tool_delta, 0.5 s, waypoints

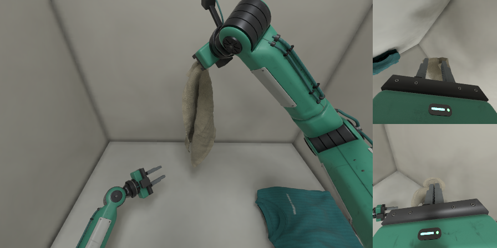R 49 145 515, -28 49 83, 74 -44 51, 3. L -118 624 440, 71 20 67, -39 -69 61, 34. Base. Head 0 38. Camera 1664, 0 62 79, 100 0 0

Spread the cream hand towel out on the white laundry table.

R539500488500500500499 L500496495491504531500 B500500500 E500500
